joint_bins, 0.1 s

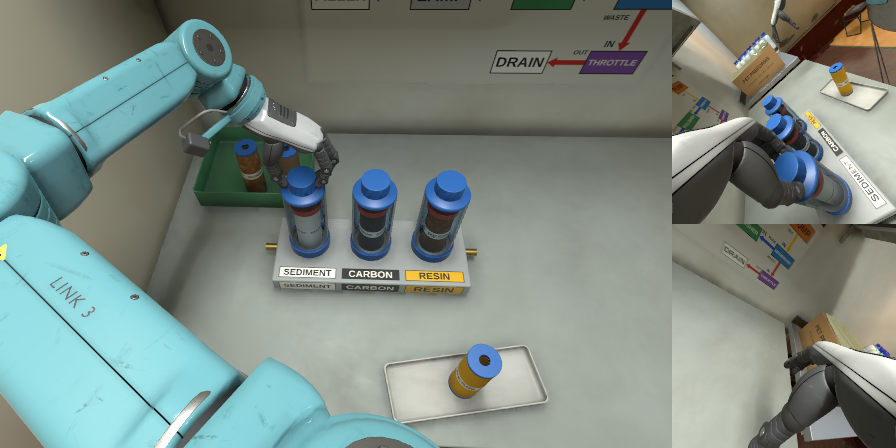R joints 95 37 -89 124 53 -89 87, 460 -105 258, 0 0 -100, 100 0 0, 96, tips 15 -12 123, 21 106 124, 4 106 125. L joints 64 94 -69 84 129 -67 -74, 379 525 216, 0 0 -100, -59 81 0, 37, tips 16 -21 124, 21 -73 125, 4 -72 125. Torso joints 350. Base. Camera 71 256 671, 48 32 -82, 53 -85 -2

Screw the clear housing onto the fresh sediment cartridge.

128 128 128 128 128 128 128 255 128 128 128 128 128 128 128 128 128 133 111 134 108 117 94 97 58 128 129 128 129 127 128 128 128 128 128 128 128 128
